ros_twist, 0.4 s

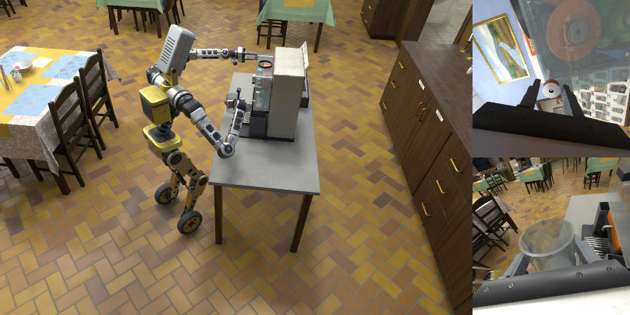R 396 -135 293, 34 85 -41, 93 -37 1, 78. L 710 11 452, 72 -69 0, 32 33 -88, 42. Base. Camera -709 -1548 1487, 46 56 -69, 79 -61 3

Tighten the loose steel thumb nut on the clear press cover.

right_twist: {linear: {x: 0.000, y: 0.000, z: 0.000}, angular: {x: 0.00, y: 0.00, z: 0.00}}
right_gripper: {position: 0.068}
left_twist: {linear: {x: -0.001, y: 0.002, z: -0.001}, angular: {x: -1.53, y: 1.47, z: 0.00}}
left_gripper: {position: 0.042}
cmd_vel: {linear: {x: 0.000, y: 0.000}, angular: {z: 0.000}}
